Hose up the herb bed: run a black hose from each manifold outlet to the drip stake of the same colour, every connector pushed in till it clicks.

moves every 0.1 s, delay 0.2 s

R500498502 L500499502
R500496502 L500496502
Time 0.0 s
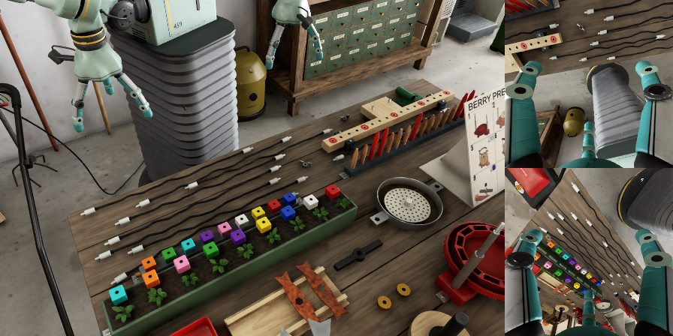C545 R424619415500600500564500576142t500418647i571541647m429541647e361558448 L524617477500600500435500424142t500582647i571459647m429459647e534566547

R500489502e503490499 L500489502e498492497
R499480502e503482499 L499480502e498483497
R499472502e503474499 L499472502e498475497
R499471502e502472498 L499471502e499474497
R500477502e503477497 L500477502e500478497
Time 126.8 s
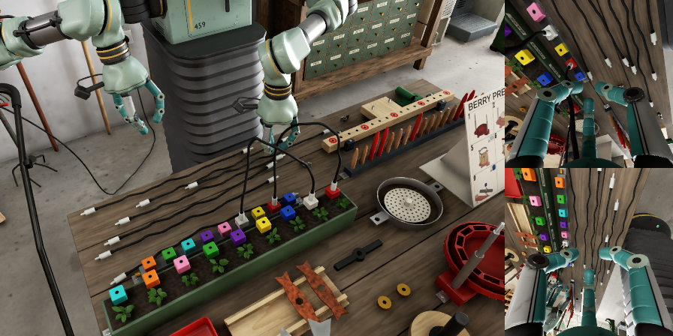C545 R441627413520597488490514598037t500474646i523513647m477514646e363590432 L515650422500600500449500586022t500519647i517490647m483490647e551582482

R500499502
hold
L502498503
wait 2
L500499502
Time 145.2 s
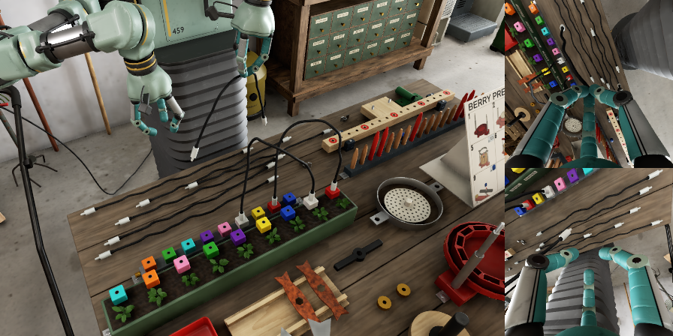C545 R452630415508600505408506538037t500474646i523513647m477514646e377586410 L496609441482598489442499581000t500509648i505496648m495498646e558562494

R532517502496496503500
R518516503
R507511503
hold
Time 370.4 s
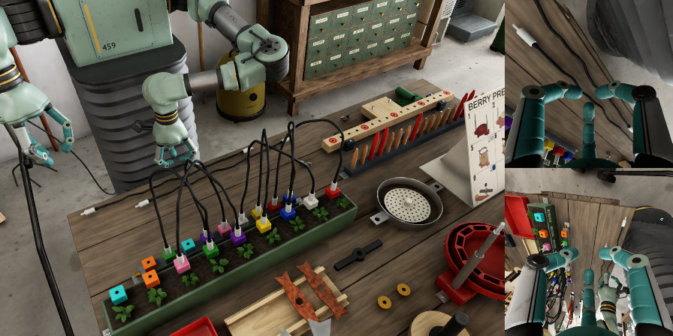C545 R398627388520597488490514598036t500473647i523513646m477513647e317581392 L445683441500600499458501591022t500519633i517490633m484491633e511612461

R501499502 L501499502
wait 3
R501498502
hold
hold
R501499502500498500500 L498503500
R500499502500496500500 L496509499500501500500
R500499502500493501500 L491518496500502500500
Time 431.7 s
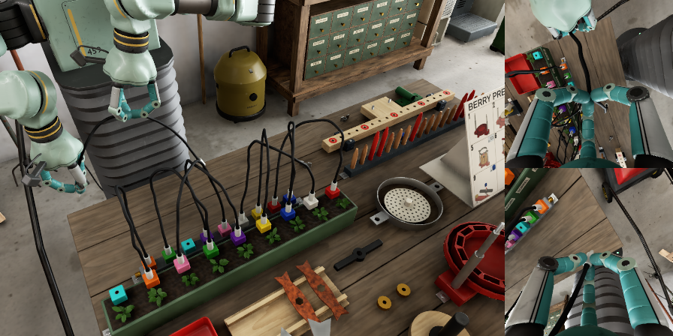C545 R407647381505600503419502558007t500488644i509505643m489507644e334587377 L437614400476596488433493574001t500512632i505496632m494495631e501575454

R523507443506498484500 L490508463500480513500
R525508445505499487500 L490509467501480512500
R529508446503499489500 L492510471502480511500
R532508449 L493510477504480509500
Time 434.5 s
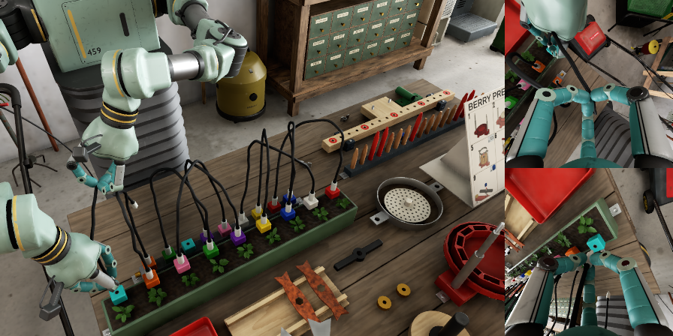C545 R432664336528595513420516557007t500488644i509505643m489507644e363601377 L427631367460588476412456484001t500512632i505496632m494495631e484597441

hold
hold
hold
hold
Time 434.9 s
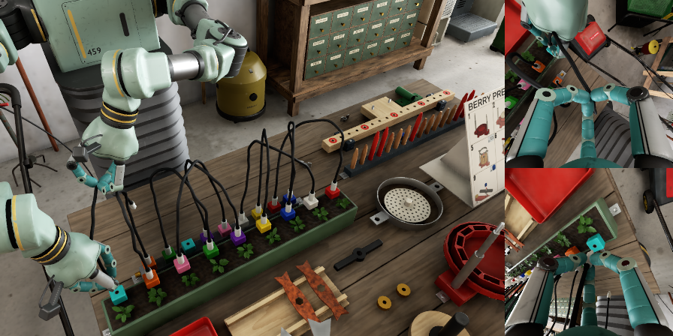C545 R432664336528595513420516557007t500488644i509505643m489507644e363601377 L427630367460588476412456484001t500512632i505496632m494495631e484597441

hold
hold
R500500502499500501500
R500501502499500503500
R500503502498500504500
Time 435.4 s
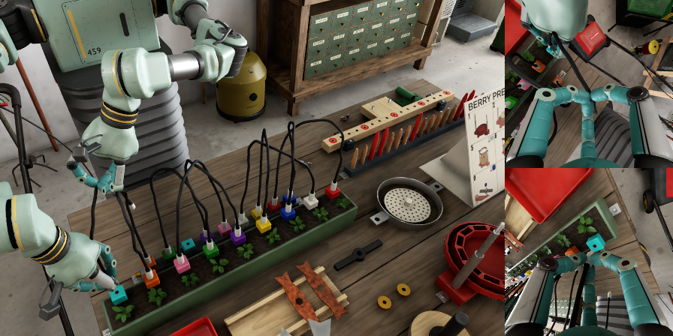C545 R432664336528595513420516557007t500488644i509505643m489507644e363601377 L427630367460588476412456484001t500512632i505496632m494495631e484597441

R500504503
R500506503499500502500
R500507503
R500508502
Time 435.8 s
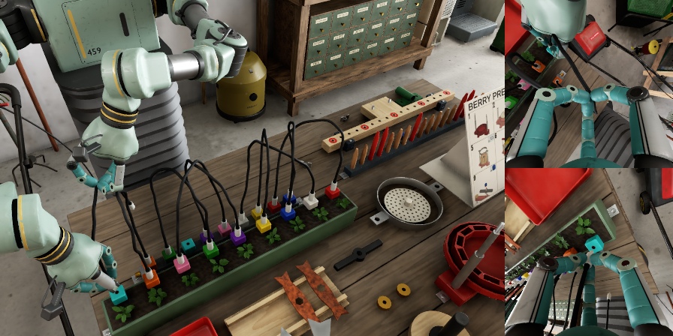C545 R432665336525596512419514557007t500488644i509505643m489507644e365602377 L427631367460588476412456484001t500512632i505496632m494495631e484597441

R500507502
R500506502
R500504502
R500503503
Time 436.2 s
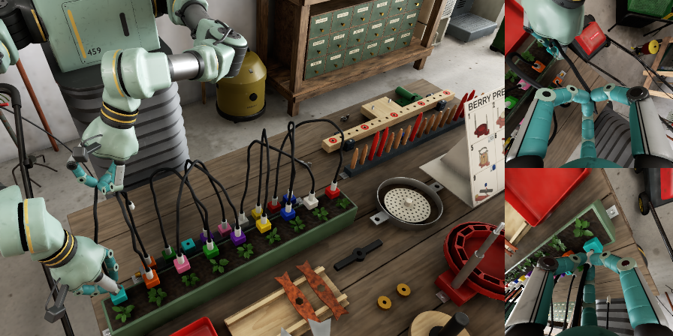C545 R432668336525596512419514557007t500488644i508505643m489507644e365603377 L427631367460588476412456484001t500512632i505496632m494495631e484597441

L501499502
hold
hold
L501503502
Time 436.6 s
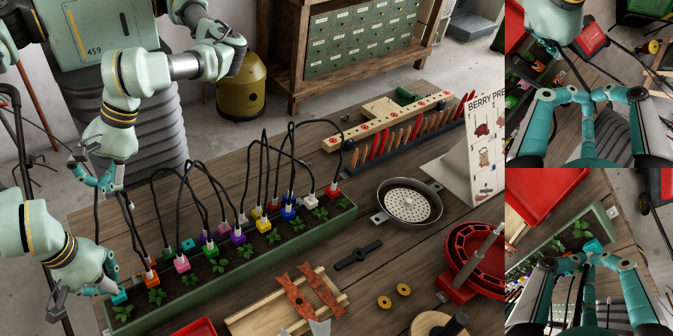C545 R432668336525596512419514557007t500488644i508505643m489507644e365603377 L427630367460588476412456484001t500512632i505496632m494495631e484597441

R500503503 L500506502
R500504503 L500508502
R500506503 L500507501
R500509503
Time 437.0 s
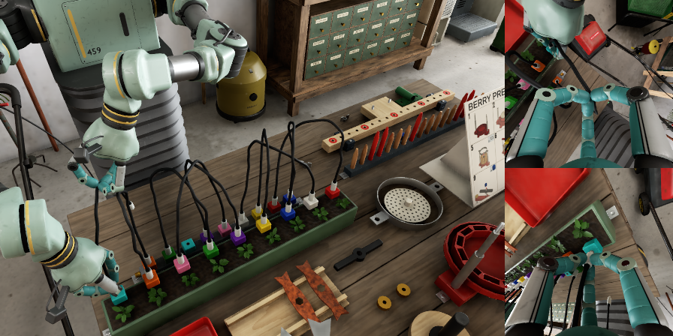C545 R432669336525596512419514557007t500488644i508505643m489507644e365603377 L427632368460588476412456484001t500512632i505496632m494495631e484598441

R500512503
R500513504
R500515504
R500517504
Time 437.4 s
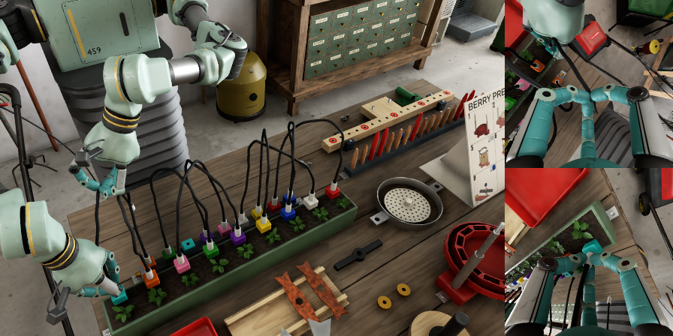C545 R432670336525596511419514557007t500488644i508505643m489507644e366604377 L427633368460588476412456484001t500512632i505496632m494495631e484599441

R500517504
hold
hold
hold
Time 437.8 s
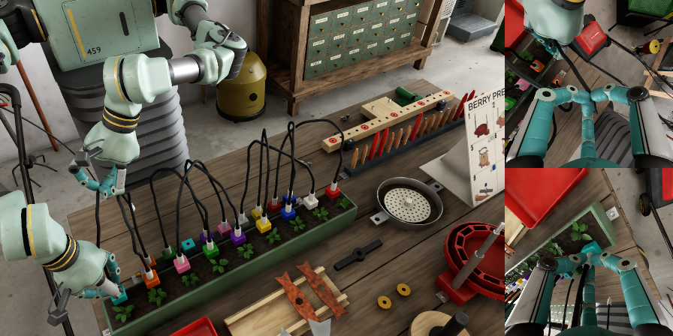C545 R432671336526596511419515557007t500488644i508505643m489507644e366605378 L427633368460588476412456484001t500512632i505496632m494495631e484599441

hold
L501500500
L502500500
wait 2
R500512504 L501500500
R500510504
R500508504
R500505504
R500502503
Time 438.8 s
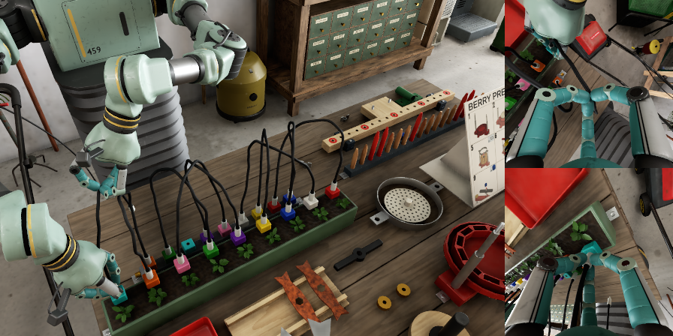C545 R432671336525596511419515557007t500488644i508505643m489507644e366605378 L427634367460588476412456484001t500512632i505496632m494495631e484599441

R500499503
R500498503
R500497503
hold
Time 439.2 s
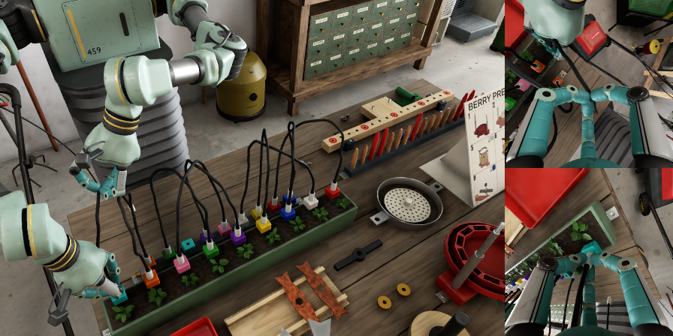C545 R432671336525596512419514557007t500488644i508505643m489507644e366605378 L427634367460588476412456484001t500512632i505496632m494495631e484599441

hold
hold
hold
R500497503
hold
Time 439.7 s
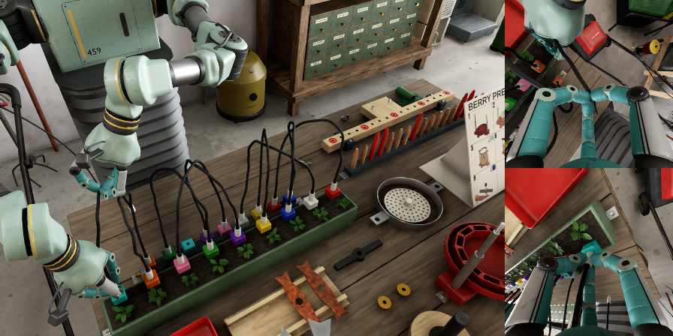C545 R432671336525596512419514557007t500488644i509505644m489507644e366604377 L428634367460588476412456484001t500512632i505496632m494495631e484599441

hold
Rt500513493i483490489m517489489
Rt500500499i499500500m501500500
Rt500499500i501501500m499501500
Rt500498500i502501500m498501500
Rt500497499i502501499m497501499
Rt500494500i507504500m494503500
Rt500492501i509505501m494503501
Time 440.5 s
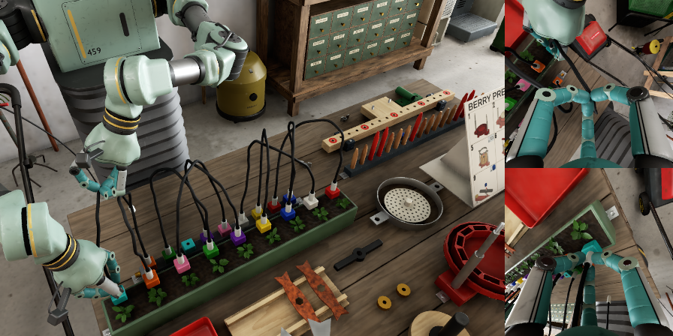C545 R432670337525596512419514557013t500485645i511507645m487509645e365604377 L428634367460588476412456484001t500512632i505496632m494495631e484599441

Rt500494502i507504502m495502502
Rt500496502i504502502m497501502
Ri502501501m498501501
R499495502
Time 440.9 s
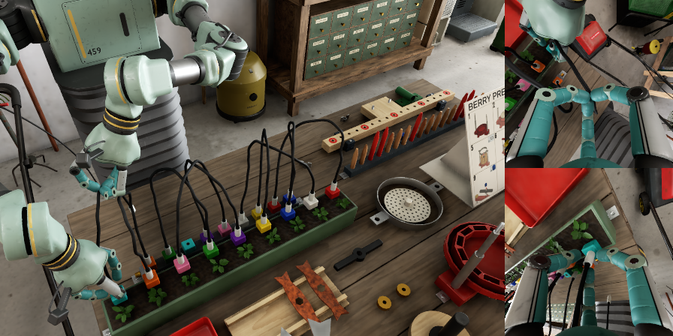C545 R432670337525596512419514557030t500477646i520512646m480512646e366604377 L427634367460588476412456484001t500512632i505496632m494495631e484599441

R498490502
R495482500t500497500i503501500m497501500
R489474498500500501500
R480468494501501501500t500498500
R470464490
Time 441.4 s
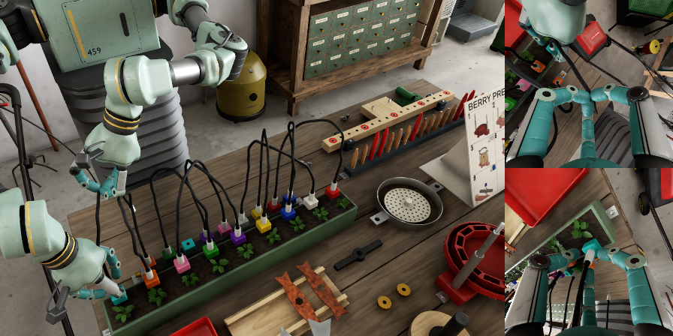C545 R432668336525596512419514557034t500475647i522512646m478513646e364602377 L428634367460588476412456484001t500512632i505496632m494495631e484599441

R459464488502502501500 L500498502501498501500
R452464487503503502500 L499498501502496501500
R447466493504504503500 L498498501504492502500
R443470502505505503500 L497498500506488504500
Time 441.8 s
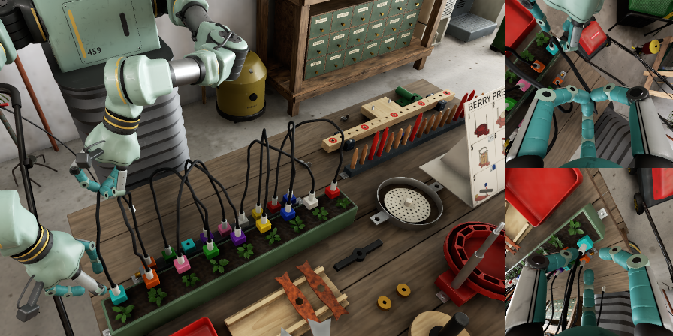C545 R422657333524596513420512558037t500473647i523513646m477513646e357595376 L428634367460588476412455483001t500512632i505496632m494495631e484599441

R441476515505505503500 L496498499507483505500
R440481527505504503500 L495497499509480506500
R441486536505504503500 L494497498509478506500
R441487541504503503500 L494497498510478506500
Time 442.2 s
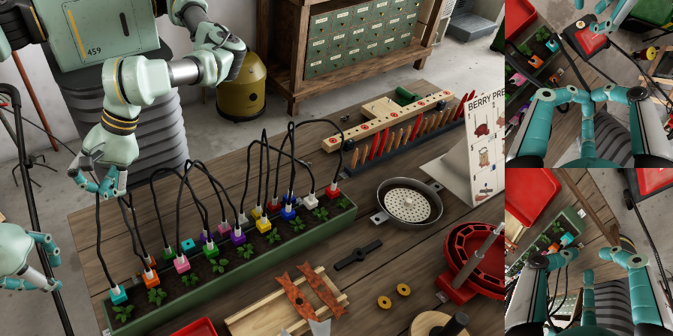C545 R407649332522596516422508562037t500473647i523513646m477513646e346591376 L427633367460588477416454472001t500512632i505496632m494495631e483599441

R444491544504504503500 L495497498510478506500
R448494546504504503500 L495497498510478506500
R455501551505504503500 L495497499510478506500
R463509556506505503500 L495497498510478506500e488504496
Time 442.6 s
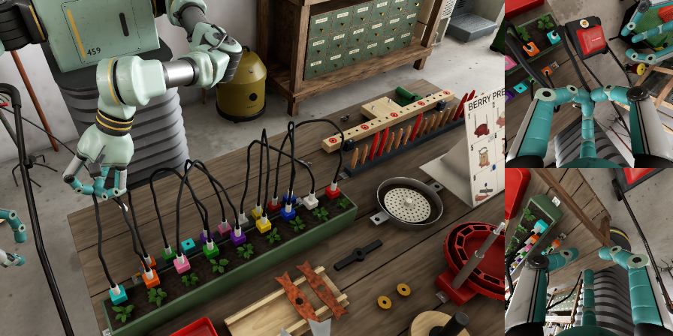C545 R388646343520596519425503566037t500473647i523513646m477513646e324589380 L425633365460588476428453448001t500512632i505496632m494495631e481600440

R470516561507505504500 L495498498510478506500
R474520563507506504500 L494498498510478506500
R477520560507505504500 L494498498510478506500
R480517553506505503500 L494497499510478506500
